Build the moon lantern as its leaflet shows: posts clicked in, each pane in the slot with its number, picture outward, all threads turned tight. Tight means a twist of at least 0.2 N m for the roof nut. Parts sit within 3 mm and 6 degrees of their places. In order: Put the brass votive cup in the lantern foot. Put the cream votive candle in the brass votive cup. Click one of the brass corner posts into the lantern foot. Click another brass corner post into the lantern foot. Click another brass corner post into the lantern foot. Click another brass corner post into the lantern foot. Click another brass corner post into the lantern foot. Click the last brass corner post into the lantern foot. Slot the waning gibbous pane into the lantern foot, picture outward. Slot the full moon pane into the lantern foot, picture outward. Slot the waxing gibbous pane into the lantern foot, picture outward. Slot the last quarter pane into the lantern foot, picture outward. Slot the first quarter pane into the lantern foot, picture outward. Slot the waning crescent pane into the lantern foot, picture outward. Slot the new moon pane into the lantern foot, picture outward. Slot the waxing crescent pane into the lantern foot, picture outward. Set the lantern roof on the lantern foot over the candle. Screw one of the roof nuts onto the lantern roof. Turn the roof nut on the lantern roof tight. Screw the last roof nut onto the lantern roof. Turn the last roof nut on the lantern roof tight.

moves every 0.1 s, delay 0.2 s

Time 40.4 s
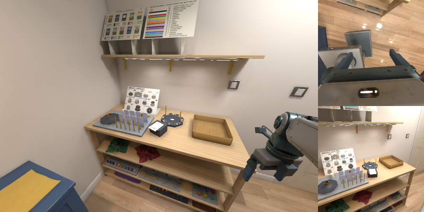C526 R589606309500600499600500499110e533532242 E499526

hold
E500510
E500534
E500563
E500583
E500581
E500558
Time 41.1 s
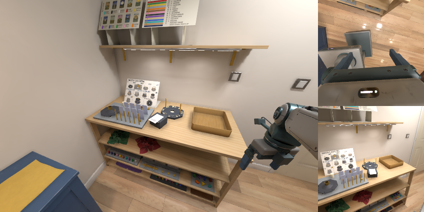C537 R589602309500600499600500499110e533528243 E499537

hold
hold
hold
hold
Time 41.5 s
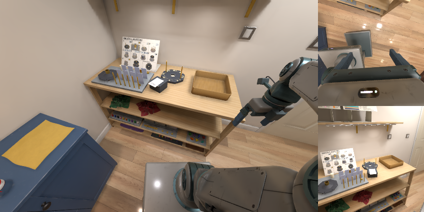C548 R589598311500600499600500499110e533524245 E499548

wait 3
R500498500
R500493500e500493500
R500487500e500486500
R500482500e500480500
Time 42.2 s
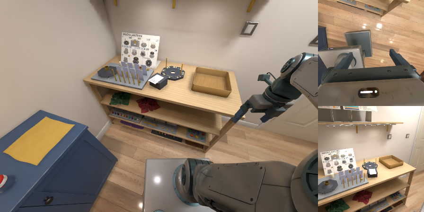C549 R589597311500600499600500499110e533523245 E499549

R500479500e500479500
R500474500e500478499
R500473500e500478499
R500475500e500478500
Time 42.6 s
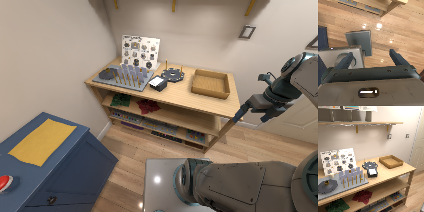C549 R589597311500600499600500499110e533523245 E499549

R500478500e500478501
R500479500e500478500
R500478500e500478500
R500477500e500478500
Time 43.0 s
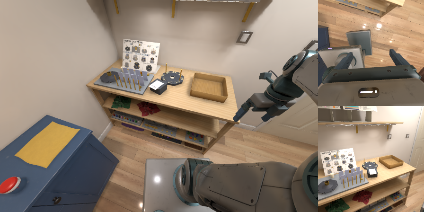C549 R589596311500600499600500499110e533523245 E499549

R500478500e500478500
R500479500e500478500
R500480500e500478500
R500478500e500478500
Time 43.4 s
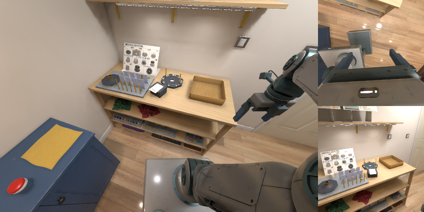C549 R589596311500600499600500499110e533523245 E499549

R500478500e500478500
R500478500e500478500
R500479500e500478500
R500478500e500478500
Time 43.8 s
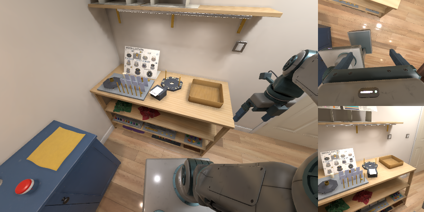C549 R589596311500600499600500499110e533523245 E499549

R500478500e500478500
R500478500e500478500
R500479500e500478500
R500479500e500478501
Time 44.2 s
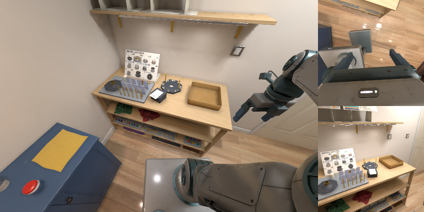C549 R589596311500600499600500499110e533523245 E499549

R500482500e500478501
R500486500e500480501
R500492500e500488501
hold
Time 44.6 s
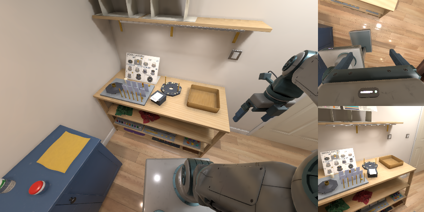C549 R589597311500600499600500499110e533523245 E499549

hold
hold
B500500505
B500500517
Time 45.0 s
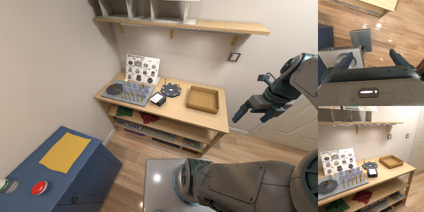C549 R589598311500600499600500499110e533524245 E499549

B500500533
B500500548
B500500559
R499500501 B500500568
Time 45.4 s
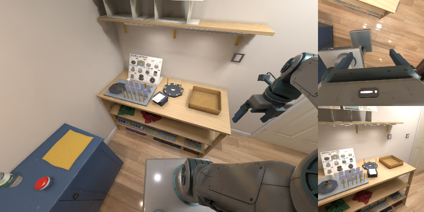C549 R589598311500600499600500499110e533524245 E499549

B500500574
B500500578
B500500579
B500500577
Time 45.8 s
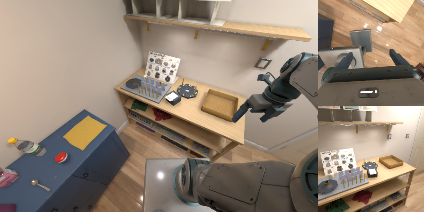C549 R589598312500600499600500499110e534524245 E499549

B500500572
B500500564
B500500554
B500500541
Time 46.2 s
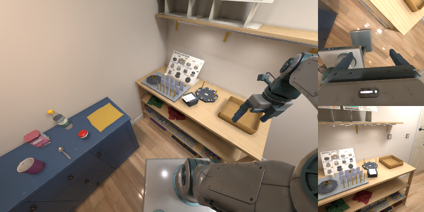C549 R589598312500600499600500499110e533524245 E499549

B500500527
R501500499 B500500512
B505500508
B514500517
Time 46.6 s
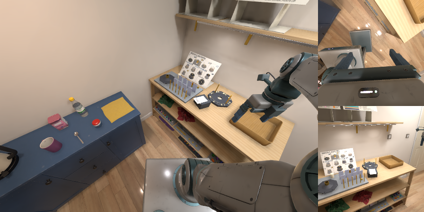C549 R589598311500600499600500499110e533524245 E499549

B525501533
B535502548
R499500502 B543502560
B550503568
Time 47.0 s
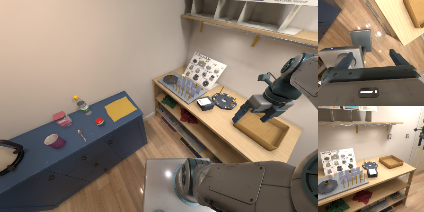C549 R589598311500600499600500499110e533524247 E499549

B555504575
B558504579
B558504577
B556504575
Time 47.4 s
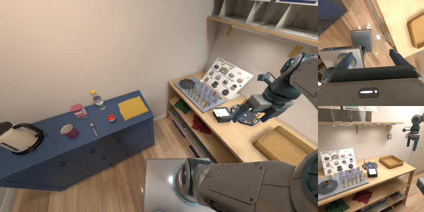C549 R589598311500600499600500499110e533524248 E499549

B552504570
B546503561
B538502549
B528501537
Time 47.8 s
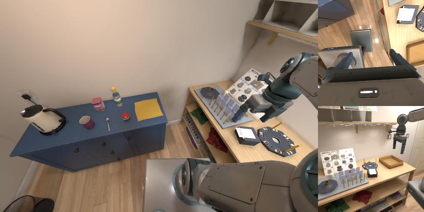C549 R589598311500600499600500499110e533524247 E499549

B518501524
B508501509
R501499498 B503501495
B504500482
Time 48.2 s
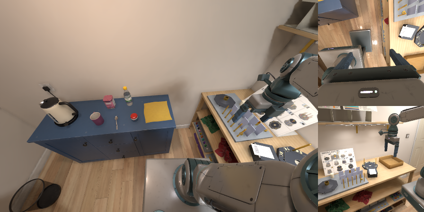C549 R589598311500600499600500499110e533524245 E499549

B508500470
B512500459
B516500449
R501500499 B519500439
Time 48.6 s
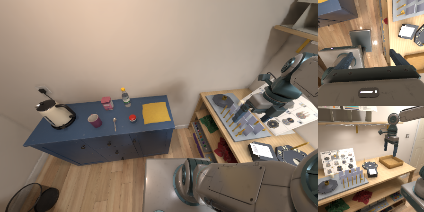C549 R589597311500600499600500499110e533524246 E499549

B521499430
B523499422
B525498417
B526498414
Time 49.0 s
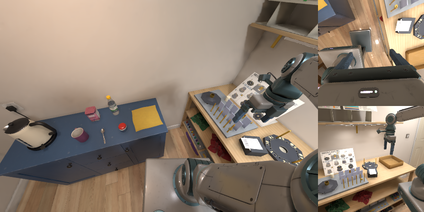C549 R589598311500600499600500499110e533524246 E499549

B526498411
B526498412
B526498413
B525498417
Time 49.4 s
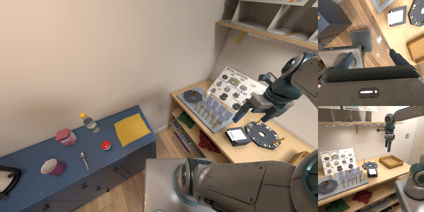C549 R589598311500600499600500499110e533524246 E499549

B524498422
B522498430
B519499439
B516499449
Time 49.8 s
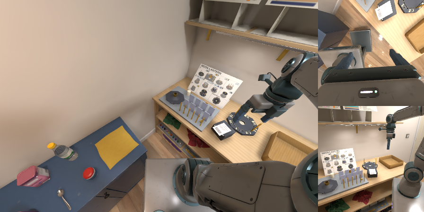C549 R589598311500600499600500499110e533524246 E499549

B512499459
R500500500 B509499470
B506499483
hold
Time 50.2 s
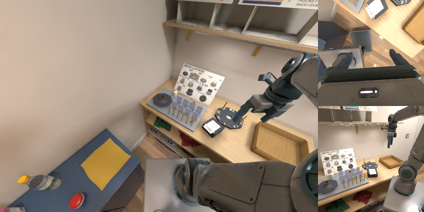C549 R589598311500600499600500499110e533524245 E499549

R499500500
hold
hold
hold
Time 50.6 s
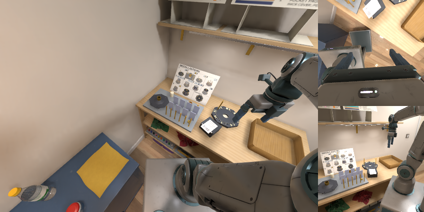C549 R589598311500600499600500499110e533524245 E499549

hold
hold
B500500498
B503500491
B506500478
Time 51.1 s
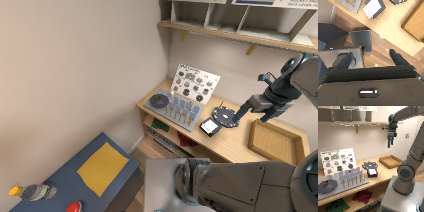C549 R589598311500600499600500499110e533524245 E499549

B511500464
B514499451
R501500500 B517499441
B520499432
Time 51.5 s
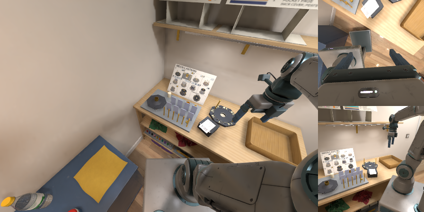C549 R589598311500600499600500499110e533524246 E499549

B522499427
B523498422
R500500500 B523498420
B523498421
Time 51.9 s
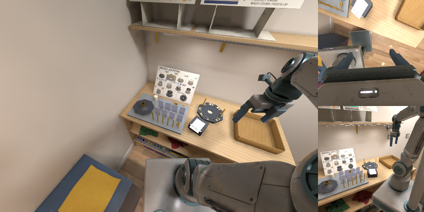C549 R589598311500600499600500499110e533524245 E499549

B522498426
B520499432
B518499440
B515499450
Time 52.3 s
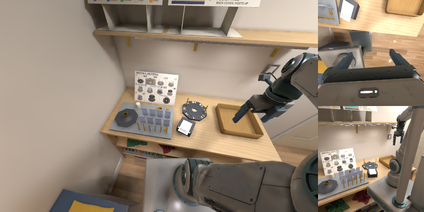C549 R589598311500600499600500499110e533524246 E499549

B511499461
B507500475
B503500489
R499500500
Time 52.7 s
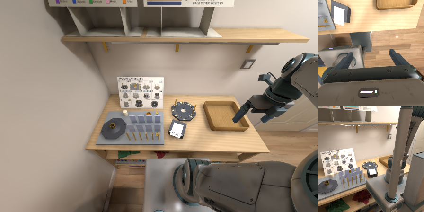C549 R589598311500600499600500499110e533524245 E499549

hold
hold
hold
R491505510500504500500
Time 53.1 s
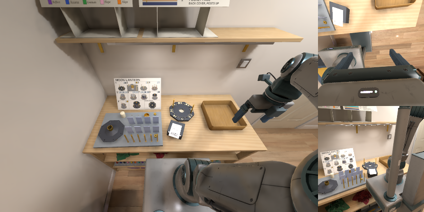C549 R589598311500600499600500499110e533524245 E499549

R481510520500508500500
R469518532500512500500
R460522538500515500462
R454525541500517500500
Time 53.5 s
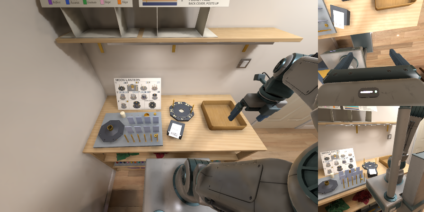C549 R584600317500600499600499491110e533523248 E499549

R451526541500517501500
R450526540501517501500
R450526539501517501500
R448526537501518500500
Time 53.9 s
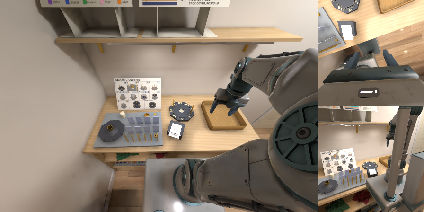C549 R566611333500600498595499468072e534522259 E499549

R447527537500518500500
R446527536501518501500
R446526535501517501500
R446526534501517500500
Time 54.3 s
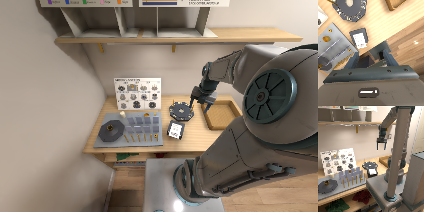C549 R545622349501600499584499446072e533522275 E499549

R446526534501518500500
R445526533501518501500
R444526532501517501500
R444526532501517500500
